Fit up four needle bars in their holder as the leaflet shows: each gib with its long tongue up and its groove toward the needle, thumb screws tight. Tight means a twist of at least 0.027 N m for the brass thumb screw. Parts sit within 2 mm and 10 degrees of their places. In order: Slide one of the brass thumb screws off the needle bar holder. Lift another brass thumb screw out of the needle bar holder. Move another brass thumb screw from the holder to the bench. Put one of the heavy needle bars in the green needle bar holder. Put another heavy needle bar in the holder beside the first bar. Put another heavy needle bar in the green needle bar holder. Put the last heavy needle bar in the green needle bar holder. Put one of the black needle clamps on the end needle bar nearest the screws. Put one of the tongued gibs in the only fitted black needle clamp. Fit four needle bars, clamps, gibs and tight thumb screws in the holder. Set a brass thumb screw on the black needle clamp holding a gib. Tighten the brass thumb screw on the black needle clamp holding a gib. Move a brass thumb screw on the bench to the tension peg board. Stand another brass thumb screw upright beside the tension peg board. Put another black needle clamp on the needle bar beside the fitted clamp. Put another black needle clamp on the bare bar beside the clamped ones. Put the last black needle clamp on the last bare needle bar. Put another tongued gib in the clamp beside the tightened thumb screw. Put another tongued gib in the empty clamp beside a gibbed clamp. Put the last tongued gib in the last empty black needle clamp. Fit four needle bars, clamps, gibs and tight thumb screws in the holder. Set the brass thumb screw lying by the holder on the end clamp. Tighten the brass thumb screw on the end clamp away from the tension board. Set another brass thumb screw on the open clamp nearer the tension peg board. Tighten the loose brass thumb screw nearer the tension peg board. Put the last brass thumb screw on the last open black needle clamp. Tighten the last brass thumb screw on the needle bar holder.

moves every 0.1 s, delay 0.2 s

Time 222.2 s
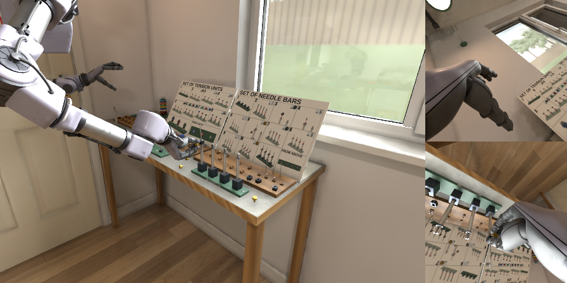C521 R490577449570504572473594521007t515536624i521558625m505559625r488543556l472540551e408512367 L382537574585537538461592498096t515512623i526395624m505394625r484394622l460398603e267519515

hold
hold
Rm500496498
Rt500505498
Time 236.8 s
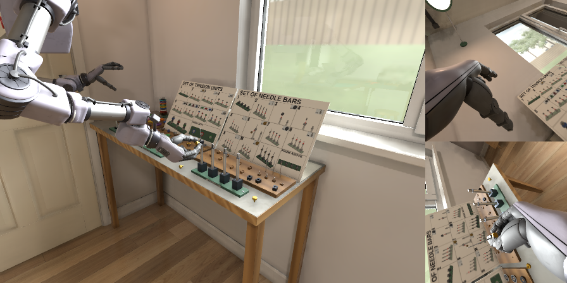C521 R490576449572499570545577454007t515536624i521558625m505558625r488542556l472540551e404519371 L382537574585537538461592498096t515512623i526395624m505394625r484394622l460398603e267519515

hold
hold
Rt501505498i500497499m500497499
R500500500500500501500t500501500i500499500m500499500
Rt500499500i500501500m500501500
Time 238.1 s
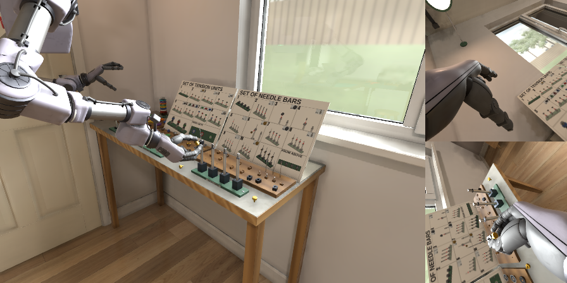C521 R490576449571500570545577454016t515531624i522563625m505563625r488543556l472540551e405519371 L382537574585537538461592498096t515512623i526395624m505394625r484394622l460398603e267519515

R500500500489500489500r500497507l500499505
R499500501481500481500t500499500r500499505l500499504
R499500501475500474500t500499500r500500504l500499504
R499500500471500470500
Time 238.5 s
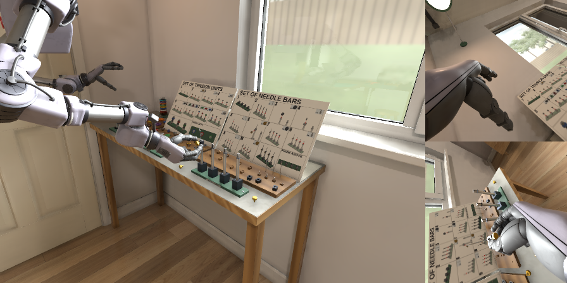C521 R490576449571500570553566447018t515531624i522564625m505564625r489540563l473539556e401522373 L382537574585537538461592498096t515512623i526395624m505394625r484394622l460398603e267519515

R499500500471501469500
R499500500474501472500
R499500501475501473500
R499500501475501473500
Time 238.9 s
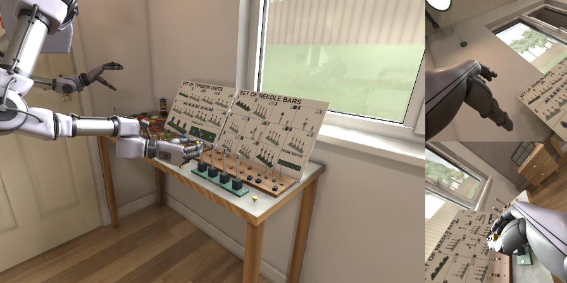C521 R490576449571500571570515430019t515530624i522564625m505564625r489540566l473538559e384535387 L382537574585537538461592498096t515512623i526395624m505394625r484394622l460398603e267519515

R499500502474501473500
R499500502473500472500
R500500501469500468500
R500500502466500463500
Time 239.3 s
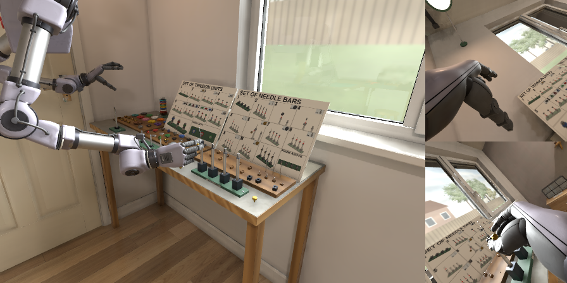C521 R490576449571501570565462434019t515530624i522564625m505564625r489540566l473538559e377544404 L382537575585537538461592498096t515512623i526395624m505394625r484394622l460398603e267519515

R499501502463500460500
R500501501461499459500
R500501499461499459500
R501500499461499459500
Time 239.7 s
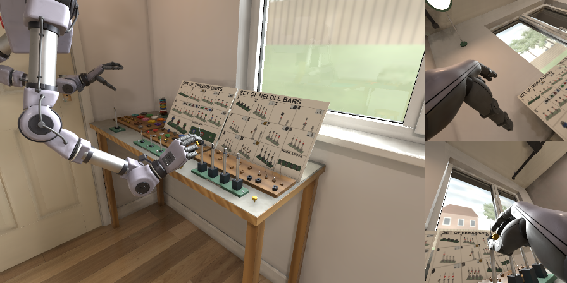C521 R489577450572501570531410469019t515530624i522564625m505564625r489540566l473538559e388549411 L382537575585537538461592498096t515512623i526395624m505394625r484394622l460398603e267519515

R501501500461499459500
R501501499461499460500
R501500498461499460500
R501500497461499460500
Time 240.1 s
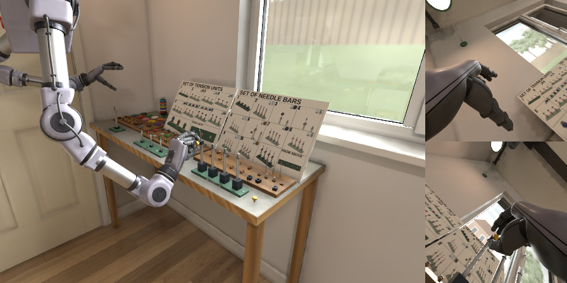C521 R490577450572500570475406525019t515530624i522564625m505564625r489540566l473538559e403548409 L382537574585537538461592498096t515512623i526395624m505394625r484394622l460398603e267519515

R502500498461499460500
R502500498461499460500
R501499498461499460500
R500499498460500459500
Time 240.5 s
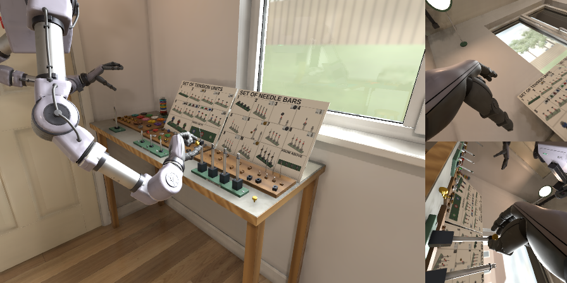C521 R490578450572500570436460565019t515530624i522564625m505564625r489540566l473538559e408542397 L382537574585537538461592498096t515512623i526395624m505394625r484394622l460398603e267519515

R500499498461500460500
R500499498461500460500
R501498499461500461500
R501498499462500462500
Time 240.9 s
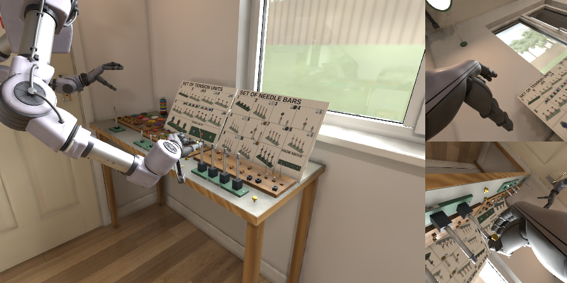C521 R490578450572500570436539566019t515530624i522564625m505564625r489540566l473538559e406528379 L382537574585537538461592498096t515512623i526395624m505394625r484394622l460398603e267519515

R500498500468499468500
R499498500476500476500
R500499500487500487500
R500499500495500495500
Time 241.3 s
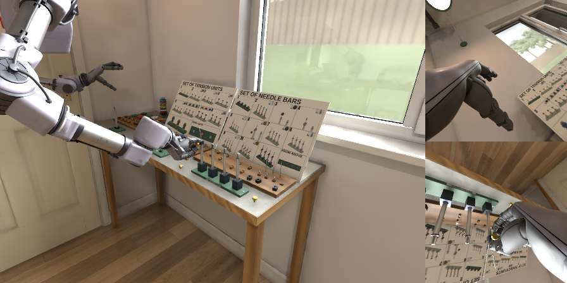C521 R490577449571500570469590532019t515530624i522564625m505564625r489540566l473538559e405517369 L382537574585537538461592498096t515512623i526395624m505394625r484394622l460398603e267519515

hold
R500500500
Rm500499500
Rt500504500i500497500m500495500
Ri500496500
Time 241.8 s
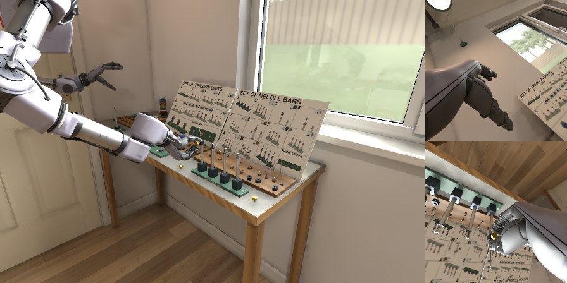C521 R490577449571500570476594524019t515530624i522564625m505564625r489540566l473538559e405515368 L382537574585537538461592498096t515512623i526395624m505394625r484394622l460398603e267519515

Rm500496500
Rm500499500
Rt500503499m500498499
Rt501508498i500497499m500496498r500500497l500500498
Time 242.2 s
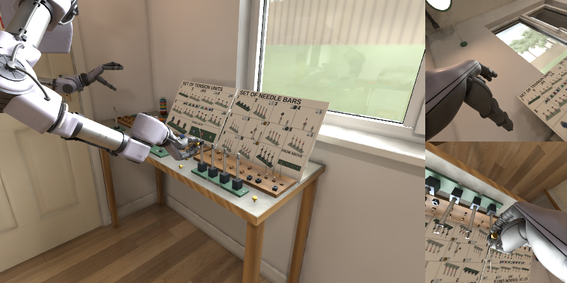C521 R490577449571500570476594524011t515533624i522560625m505559625r489540566l473538559e405515368 L382537574585537538461592498096t515512623i526395624m505394625r484394622l460398603e267519515

Rt501510497i500496499m500495498
Rm500495498r500500497l500500497
Ri500496498r500500497
R500500500501500501500l500500498
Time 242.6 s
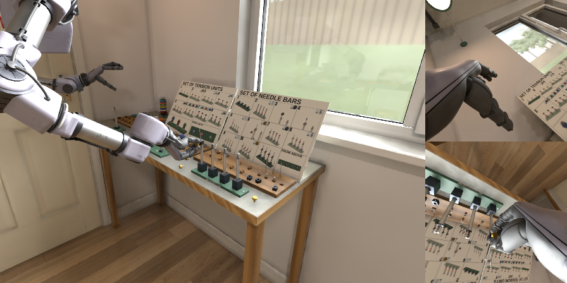C521 R491577449571500570476594524008t515536623i522560625m505558625r489540563l473538557e405515368 L382537574585537538461592498096t515512623i526395624m505394625r484394622l460398603e267519515

R500501500507500507500i500496499r500500497l500500498
R500501500515500516500r500501497l500500498
R499501500526500527500
R500501500534500535500t501509497r500501498l500501498
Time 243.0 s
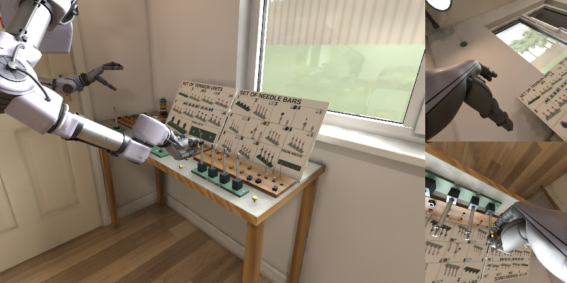C521 R490577449571500570470590531008t515535624i522559624m505557625r489540560l473538555e405516369 L382537574585537538461592498096t515512623i526395624m505394625r484394622l460398603e267519515

R500501500538500539500
R499500500539500539500r500501498l500501498
R499500501540500540500
R499501501539500540500
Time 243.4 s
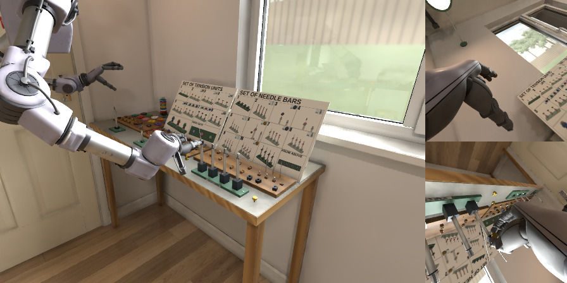C521 R490577449571500570436542564007t515536623i522559625m505557625r488542557l473539553e406523374 L382537574585537538461592498096t515512623i526395624m505394625r484394622l460398603e267519515

R499501501539500541500i500496499r500501499l500501499
R499500501539500540500
R499500501539500539500
R499500501538501539500
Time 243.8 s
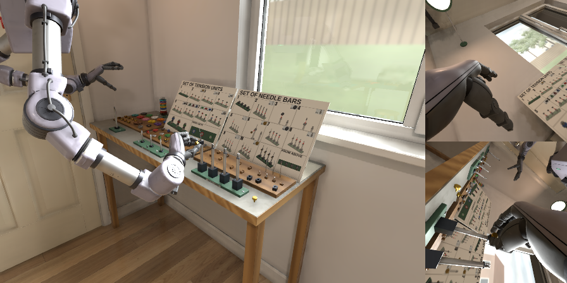C521 R490577449571501570435463566007t515536623i522559625m505557625r488543556l472540551e408538391 L382537574585537538461592498096t515512623i526395624m505394625r484394622l460398603e267519515

R499500501539501540500
R499499501539500540500
R499499501539500539500
R500499500538501540500
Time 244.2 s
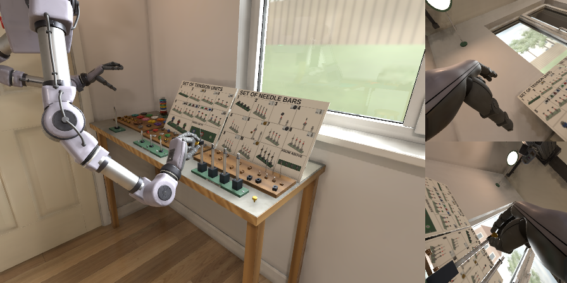C521 R490577450571500571474407527007t515536623i522559625m505557625r488543555l472540551e406547406 L382537574585537538461592498096t515512623i526395624m505394625r484394622l460398603e267519515

R500500499539501541500
R499500499539501540500
R500499499539501540500
R500499499538501540500
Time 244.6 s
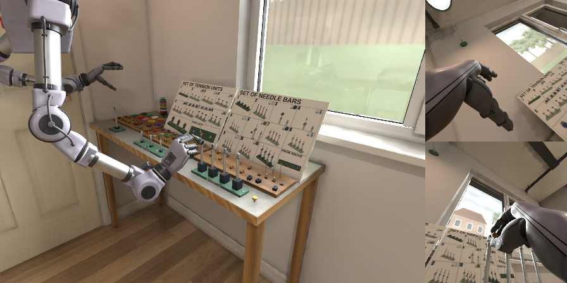C521 R490577450571499571528409471007t515536623i522559625m505557625r488543555l472540551e394549411 L382537574585537538461592498096t515512623i526395624m505394625r484394622l460398603e267519515

R500499499534500536500
R499499500530500533500
R500499500527499530500
R499499500526499528500
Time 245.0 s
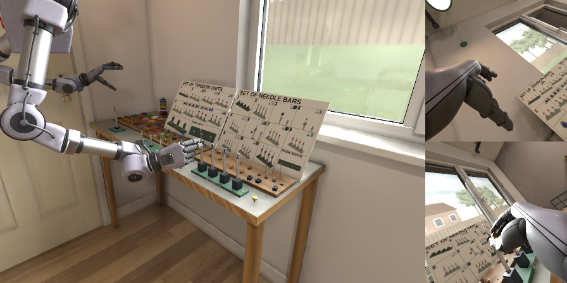C521 R490577449572499570564461434007t515536623i522559625m505557625r488543555l472540551e379546408 L382537575585537538461592498096t515512623i526395624m505394625r484394622l460398603e267519515

R499499500525499527500
R499499501525498526500
R500499501526498528500
R500499500529498531500
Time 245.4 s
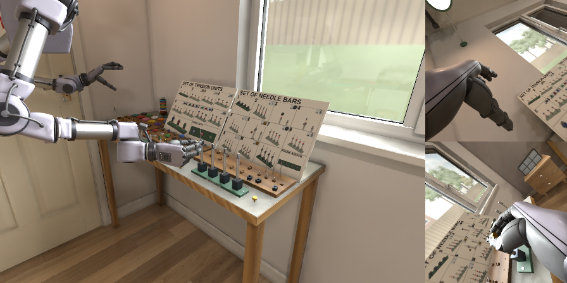C521 R490576449572499569568515429007t515536623i522559625m505557625r488543555l472540551e380539393 L382537575585537538461592498096t515512623i526395624m505394625r484394622l460398603e267519515

R500499500527498529500
R499499500523498525500
R499499501516498517500
R499499501507498509500
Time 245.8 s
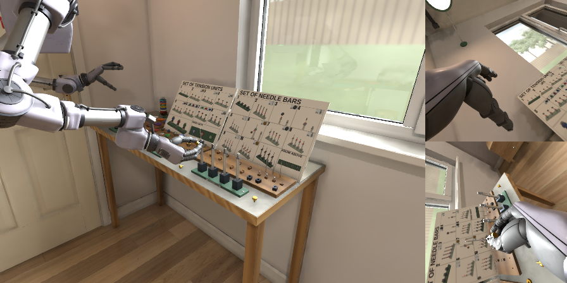C521 R491577449572499569552566446007t515536623i522559625m505557625r488543555l472540551e396526376 L382537574585537538461592498096t515512623i526395624m505394625r484394622l460398603e267519515

R499500501
hold
Rt500508498i500495498m500496499
Rt500507498
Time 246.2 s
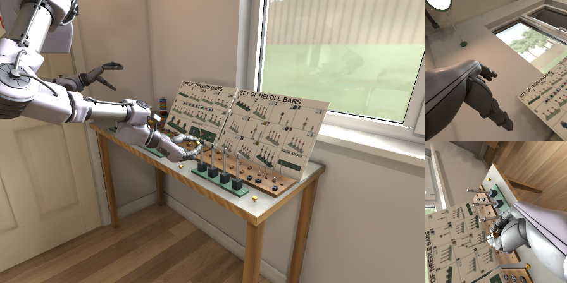C521 R490577449572500570545577454007t515536623i522559625m505557625r488543555l472540551e405519371 L382537574585537538461592498096t515512623i526395624m505394625r484394622l460398603e267519515

Rt500503499i500498499m500498499
Rt501500500i500501501m500500499
Rm500501500
Rt500499500i500501500m500501500
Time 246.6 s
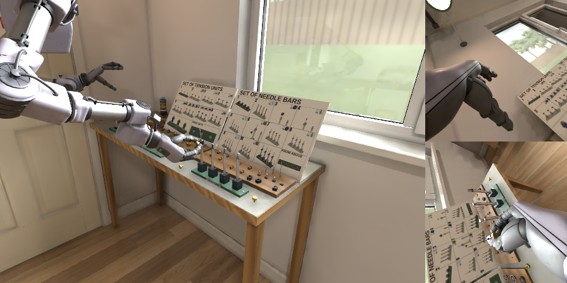C521 R490577449571500570545577454008t515535624i522559625m505557625r488543555l472540551e405519371 L382537574585537538461592498096t515512623i526395624m505394625r484394622l460398603e267519515

Ri500501500m500501500
Rt500498500i500503500m500503500
Rt500498500i500503500m500503500
hold
